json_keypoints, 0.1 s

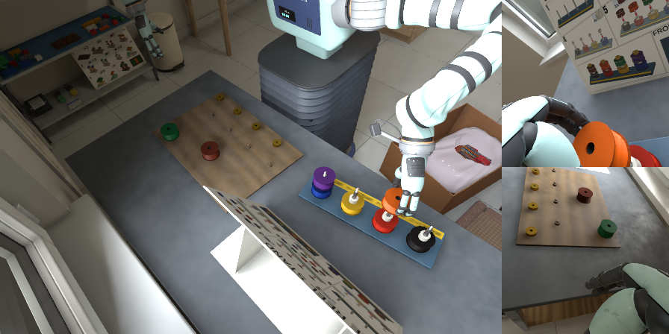R 423 -366 901, -45 -3 -89, 64 69 -34, 81, tips 13 -10 103, 18 89 104, 3 90 105. L 414 556 877, 0 0 -100, -73 -68 0, 49, tips 13 -9 105, 20 -71 105, 5 -69 105. Base. Camera 873 617 1500, -38 -47 -80, -72 70 -7
{"right": {"points": [476.8, -362.5, 1008.6, 390.8, -400.6, 918.7, 455.0, -331.3, 884.2], "thumb": [12.6, -10.4, 103.3], "index": [17.8, 89.0, 104.3], "middle": [3.4, 89.7, 105.3]}, "left": {"points": [413.9, 555.3, 996.7, 388.6, 532.2, 876.7, 438.8, 579.0, 876.7], "thumb": [12.6, -8.8, 104.5], "index": [20.2, -70.5, 105.4], "middle": [5.0, -69.5, 105.3]}, "base": [0.0, 0.0, 0.000]}

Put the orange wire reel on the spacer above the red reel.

{"right": {"points": [476.7, -362.6, 1008.6, 390.7, -400.6, 918.7, 454.9, -331.3, 884.2], "thumb": [12.6, -10.3, 103.3], "middle": [3.4, 89.6, 105.3]}, "left": {"points": [413.3, 555.7, 993.6, 393.5, 537.8, 873.6, 432.7, 574.3, 873.6], "thumb": [12.9, -22.6, 102.9], "index": [19.7, -64.2, 105.2], "middle": [5.0, -62.4, 104.2]}}
